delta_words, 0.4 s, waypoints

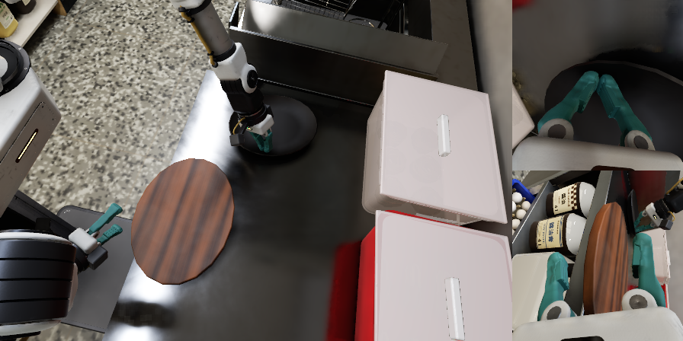R -237 679 201, 51 31 80, 21 -95 24, 72. L 88 684 406, 39 87 -31, -67 50 55, 0. Camera 1514, 8 89 44, 100 -9 0

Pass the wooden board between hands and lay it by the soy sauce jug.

R right 1 down 24 near 3 tipnear 2 cw 7 tipright 3 L right 33 down 1 near 76 tipaway 0
